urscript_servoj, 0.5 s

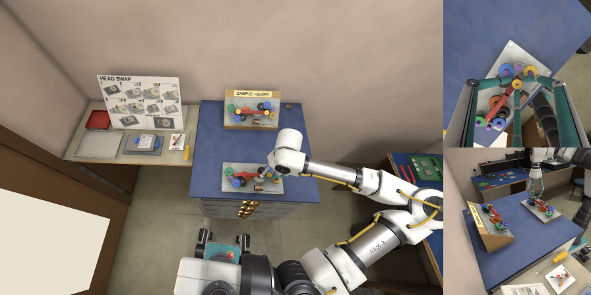R joints 122 54 -106 134 106 -84 -113, 446 -173 73, -1 0 -100, -98 -18 1, 30, tips 0 -21 199, 18 10 199, -19 11 200. Torso joints 295. Base. Camera 112 1 907, 47 7 -88, 13 -99 0
servoj([2.1335, 0.9383, -1.8527, 2.3466, 1.8525, -1.4612, -1.9740])
rq_move(212)
set_thumb([0.000, -0.021, 0.199])
set_index([0.018, 0.010, 0.199])
set_middle([-0.019, 0.011, 0.200])
set_torso([0.295])
set_base([0.000, 0.000, 0.0000])

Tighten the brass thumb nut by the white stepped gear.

servoj([2.0807, 0.9503, -1.7960, 2.3530, 1.8344, -1.4908, -2.7384])
set_middle([-0.018, 0.011, 0.200])
set_base([0.000, 0.000, 0.0002])
